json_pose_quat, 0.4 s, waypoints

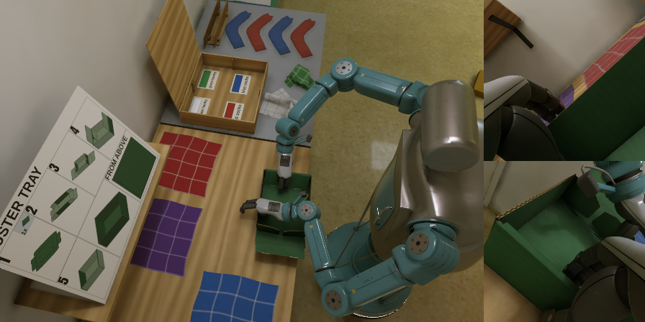R 483 -59 24, 1 -4 -100, -11 99 -4, 34, tips 16 29 125, 21 77 125, 4 78 126. L 564 109 31, 50 3 -87, -86 -6 -50, 60, tips 17 -11 121, 21 -86 125, 4 -86 125. Base. Camera 467 628 1256, 13 -50 -85, -97 -25 0
{"right": {"position": [0.483, -0.059, 0.024], "rotation": [0.002, -0.054, 0.998, -0.021], "gripper": 0.034, "thumb": [0.016, 0.029, 0.125], "index": [0.021, 0.077, 0.125], "middle": [0.004, 0.078, 0.126]}, "left": {"position": [0.564, 0.109, 0.031], "rotation": [0.187, -0.707, 0.659, -0.177], "gripper": 0.060, "thumb": [0.017, -0.011, 0.121], "index": [0.021, -0.086, 0.125], "middle": [0.004, -0.086, 0.125]}, "base": [0.000, 0.000, 0.000]}

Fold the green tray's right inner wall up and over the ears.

{"right": {"position": [0.485, -0.065, 0.023], "rotation": [0.001, -0.054, 0.997, 0.049], "gripper": 0.027, "thumb": [0.015, 0.035, 0.125], "middle": [0.004, 0.076, 0.125]}, "left": {"position": [0.563, 0.110, 0.021], "rotation": [0.189, -0.706, 0.660, -0.172], "gripper": 0.077, "thumb": [0.015, 0.007, 0.120]}}
